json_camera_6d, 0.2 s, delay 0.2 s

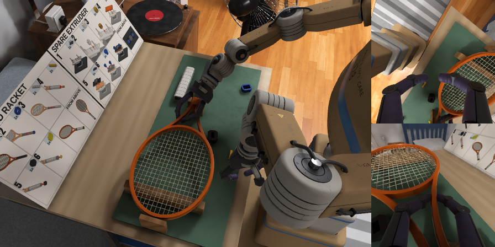R -14 -21 1120, -61 79 5, -71 -58 41, 5, tips 0 -10 145, 0 12 146. L 153 149 871, 0 58 81, -95 25 -18, 18, tips 0 18 130, 0 -17 130. Base. Camera 975, 0 -58 -82
{"right": {"position": [-0.014, -0.021, 1.120], "rotation": [-0.347, -0.215, -0.913, -0.710, -0.576, 0.405], "gripper": 0.005, "thumb": [0.000, -0.010, 0.145], "index": [0.000, 0.012, 0.146]}, "left": {"position": [0.153, 0.149, 0.871], "rotation": [0.304, 0.776, -0.553, -0.953, 0.247, -0.177], "gripper": 0.018, "thumb": [0.000, 0.018, 0.130], "index": [0.000, -0.017, 0.130]}, "base": [0.000, 0.000, 0.000]}

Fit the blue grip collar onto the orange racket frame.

{"right": {"position": [-0.013, -0.021, 1.121], "rotation": [-0.348, -0.213, -0.913, -0.709, -0.577, 0.405], "gripper": 0.010, "thumb": [0.000, -0.013, 0.145], "index": [0.000, 0.015, 0.146]}, "left": {"position": [0.153, 0.149, 0.871], "rotation": [0.304, 0.776, -0.553, -0.953, 0.247, -0.178], "gripper": 0.018, "thumb": [0.000, 0.017, 0.130], "index": [0.000, -0.018, 0.131]}, "base": [0.000, 0.000, 0.000]}
